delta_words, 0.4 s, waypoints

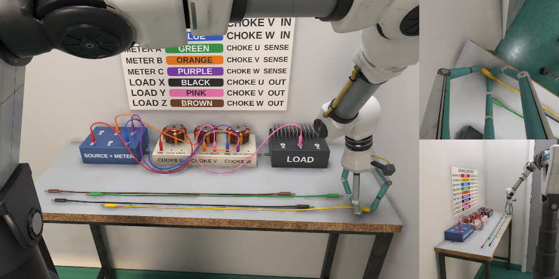R 391 603 657, 22 98 -2, -97 22 6, 21, tips 0 -28 200, 10 6 199, -10 6 199. Base. Camera 616, -2 50 87, 100 3 0

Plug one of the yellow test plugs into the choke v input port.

R left 3 up 2 away 1 tipnear 1 tipright 15 close 2t500500500i499499501m503500501 B500500500
